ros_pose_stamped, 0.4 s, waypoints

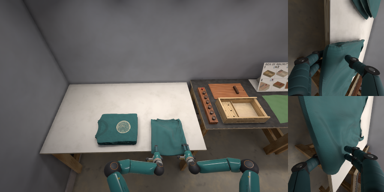R 580 -104 29, 77 2 -64, 64 0 77, 45, tips 0 -33 146, 12 28 147, -12 29 147. L 571 122 27, 76 1 -65, 65 1 76, 42, tips 0 31 146, 12 -28 147, -12 -28 147. Base. Camera 137 210 1201, 65 0 -76, 0 -100 -1
right_pose: {position: {x: 0.5804, y: -0.1037, z: 0.0285}, orientation: {x: 0.636, y: 0.644, z: 0.307, w: 0.295}}
right_gripper: {position: 0.0447}
right_thumb: {thumb_x: 0.0000, thumb_y: -0.0333, thumb_z: 0.1457}
right_index: {index_x: 0.0115, index_y: 0.0285, index_z: 0.1469}
right_middle: {middle_x: -0.0115, middle_y: 0.0286, middle_z: 0.1469}
left_pose: {position: {x: 0.5709, y: 0.1219, z: 0.0273}, orientation: {x: 0.639, y: 0.644, z: 0.299, w: 0.296}}
left_gripper: {position: 0.0424}
left_thumb: {thumb_x: 0.0000, thumb_y: 0.0313, thumb_z: 0.1456}
left_index: {index_x: 0.0115, index_y: -0.0283, index_z: 0.1469}
left_middle: {middle_x: -0.0115, middle_y: -0.0282, middle_z: 0.1467}
base: {forward: 0.0000, left: 0.0000, turn_left: 0.000}

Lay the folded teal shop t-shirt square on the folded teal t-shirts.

right_pose: {position: {x: 0.5772, y: -0.1036, z: 0.0285}, orientation: {x: 0.636, y: 0.644, z: 0.307, w: 0.294}}
right_gripper: {position: 0.0277}
right_thumb: {thumb_x: 0.0000, thumb_y: -0.0244, thumb_z: 0.1458}
right_index: {index_x: 0.0115, index_y: 0.0188, index_z: 0.1469}
right_middle: {middle_x: -0.0115, middle_y: 0.0193, middle_z: 0.1469}
left_pose: {position: {x: 0.5673, y: 0.1217, z: 0.0273}, orientation: {x: 0.639, y: 0.644, z: 0.299, w: 0.296}}
left_gripper: {position: 0.0269}
left_thumb: {thumb_x: 0.0000, thumb_y: 0.0233, thumb_z: 0.1455}
left_index: {index_x: 0.0115, index_y: -0.0188, index_z: 0.1469}
left_middle: {middle_x: -0.0115, middle_y: -0.0203, middle_z: 0.1468}
